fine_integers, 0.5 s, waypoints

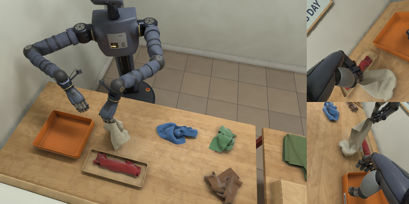R 514 -242 194, 0 0 -100, 80 60 0, 57, tips 15 11 125, 21 83 126, 4 83 125, -13 84 122, -28 86 109. L 671 -69 269, 0 0 -100, -73 68 0, 0, tips 14 -37 125, 20 -51 126, 4 -49 127, -13 -47 122, -28 -49 109. Base. Camera 1193 130 1219, -53 5 -85, 11 99 -1
51397,-24227,19434,14071,28049,4,5747,1484,1076,12464,2133,8328,12558,379,8318,12513,-1264,8401,12161,-2799,8583,10927,67103,-6911,26928,12515,-28808,35,0,1439,-3731,12513,2007,-5085,12557,383,-4930,12670,-1262,-4706,12157,-2781,-4903,10893,0,0,0

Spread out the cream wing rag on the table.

51049,-24836,19622,14601,27780,24,5754,1492,1119,12465,2130,8347,12559,382,8285,12516,-1261,8419,12162,-2793,8531,10928,62438,-2969,20374,12498,-28795,38,0,1651,-5519,11835,1979,-4139,12173,456,-4227,12314,-1263,-4702,12158,-2776,-4899,10894,1,0,0
